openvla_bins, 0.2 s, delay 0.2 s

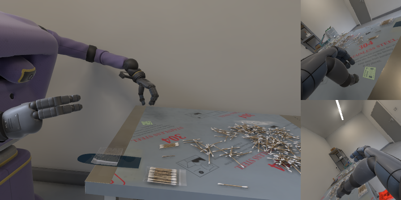R -191 13 486, 70 -16 70, 69 -12 -72, 83, tips 17 -11 104, 26 92 107, 7 92 107. L -13 9 995, 4 100 2, -84 2 54, 28, tips 16 -18 105, 26 -62 107, 7 -62 107. Camera 332, 4 -97 -24

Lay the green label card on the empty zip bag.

128 128 128 128 128 128 255 128 128 128 128 128 128 128 128 128 124 145 124 149 124 143 87 128 128 128 128 128 128 128 128 128
